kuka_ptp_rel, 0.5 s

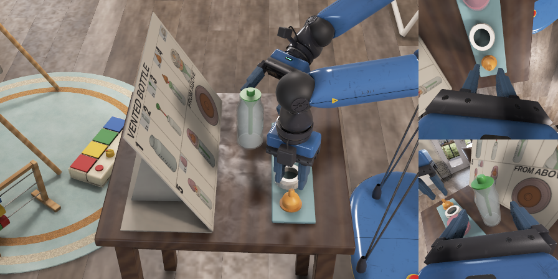R joints -16 3 56 100 -35 63, 502 33 98, 57 74 -34, 79 -61 0, 94. L joints 8 3 82 0 -85 59, 442 267 83, 0 -1 -100, -93 38 0, 38. Torso joints 774. Camera 505 1159 1011, 8 -73 -68, -100 -8 -4

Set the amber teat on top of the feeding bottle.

R: PTP_REL {A1 -0.52, A2 0.59, A3 -0.84, A4 0.69, A5 0.41, A6 -0.56}
L: PTP_REL {A1 0.98, A2 0.03, A3 -1.33, A4 0.19, A5 1.26, A6 0.34}
